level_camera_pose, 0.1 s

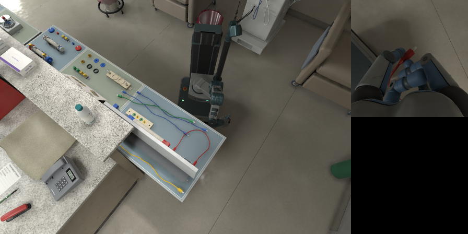R 461 1842 784, 56 73 38, -1 47 -88, 4, tips 0 -26 166, -17 0 125, 0 -3 145, 23 0 95. Base. Camera 2247, -3 91 41, 100 3 0
R615960446556573538499547412004t500500500i500500500m500500500r500500500 B500500500

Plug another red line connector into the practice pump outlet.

R615956446556573538499547412000t500535483i496500496m500488493r501500504
